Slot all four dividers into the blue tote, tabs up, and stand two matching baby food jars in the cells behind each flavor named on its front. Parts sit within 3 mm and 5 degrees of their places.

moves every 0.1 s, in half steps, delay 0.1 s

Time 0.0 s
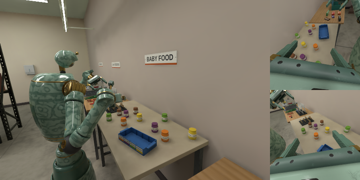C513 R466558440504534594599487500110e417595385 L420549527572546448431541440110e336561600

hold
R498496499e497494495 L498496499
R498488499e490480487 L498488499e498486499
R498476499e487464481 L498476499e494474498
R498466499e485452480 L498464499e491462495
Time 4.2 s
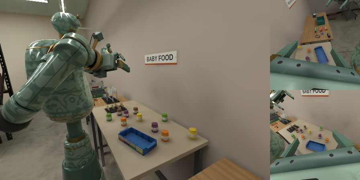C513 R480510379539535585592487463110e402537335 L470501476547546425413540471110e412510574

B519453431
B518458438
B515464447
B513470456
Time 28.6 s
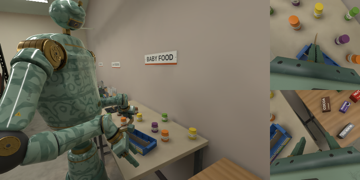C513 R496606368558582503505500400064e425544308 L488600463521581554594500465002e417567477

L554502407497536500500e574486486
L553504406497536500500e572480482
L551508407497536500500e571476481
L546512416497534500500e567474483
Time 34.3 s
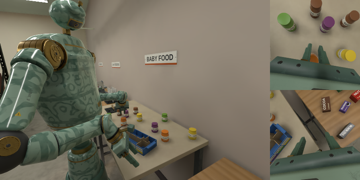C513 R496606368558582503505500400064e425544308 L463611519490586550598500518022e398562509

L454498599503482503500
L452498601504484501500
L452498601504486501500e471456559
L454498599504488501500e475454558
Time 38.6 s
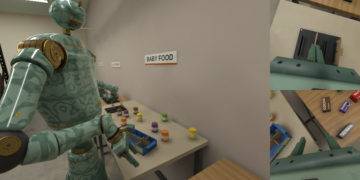C513 R496606368558582503505500400064e425544308 L427610598475583549589500546002e382530544

L535462414499504502500
L540478406502506501500
L541488401500506500500
L539494403500508500500
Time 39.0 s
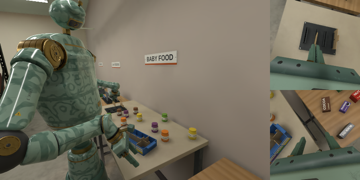C513 R496606368558582503505500400064e425544308 L434601580476583551590500543002e379532541

L542498402499510502500
L542500402499512502500
L542500402498512499500
L544500401498514499500
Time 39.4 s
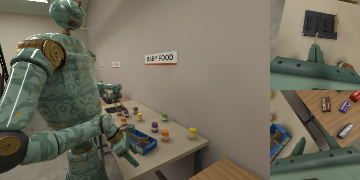C513 R496606368557582503505500400064e425544308 L443600559479583552593501536002e383541536

L544500401500516500500
L541500404500516500500
L542502402500518500500
L542500402498520499500
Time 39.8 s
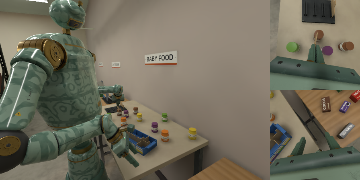C513 R496606368557582503505500400064e425544308 L453600537486583554597500525002e390553525

L541500404498522499500
L541500404500524500500
L544500404500524500500
L544502404498526499500e533526439
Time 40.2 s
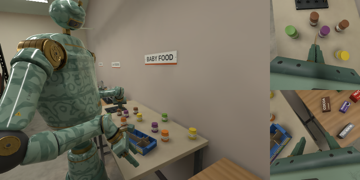C513 R496606368557582503505500400064e425544308 L462600515495583556600500508002e397561511

L542502402498526499500e527522434
L542500402501528498500e527516434
L544498401501530498500e534510447
L542500402498532499500e542508465
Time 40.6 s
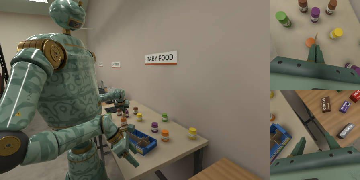C513 R496606368558582503505500400064e425544308 L472600494507583556599500488002e404566496

L544502404498534499500e547506474
L545502402498534499500e553502477
L544500401498536499500e558498478
L541502404499536502500e558494481
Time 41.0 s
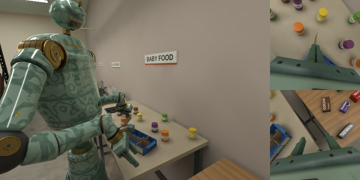C513 R496606368557582503505500400064e425544308 L482600472522582553593499463002e415568488

L541504407499536502500
L540506408498538499500
L536508416498536499500
L526518438497526500500
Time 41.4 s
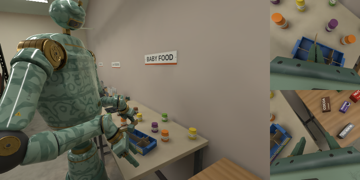C513 R496606368558582503505500400064e425544308 L492600450536582545579499439002e429566483

L515526463499518502500
L507518485
hold
L499502502
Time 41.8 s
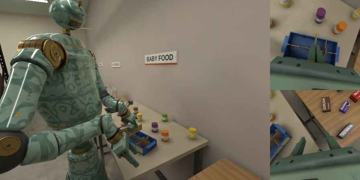C513 R496606368557582503505500400064e425544308 L496604441542581540569500428002e436564481

hold
hold
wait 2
L499498502
hold
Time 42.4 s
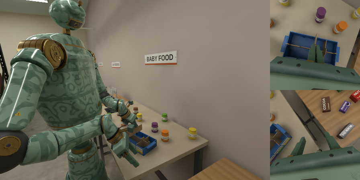C513 R496606368557582503505500400064e425544308 L496604441542582539569499428002e436564482

hold
hold
L500518500
L502534501497500500500
L500532503
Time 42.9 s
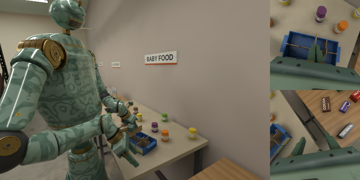C513 R496606368558582503505500400064e425544308 L496607441542582539569499428002e437564482

L499526502
L500526500
L500528500
L500530500
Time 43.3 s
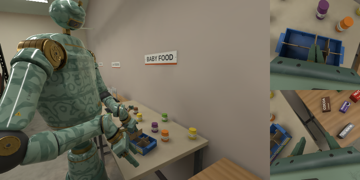C513 R496606368558582503505500400064e425544308 L496613441542582539569499428002e438563483

L499534502500502500500
L497534500
L499530502
L500518500
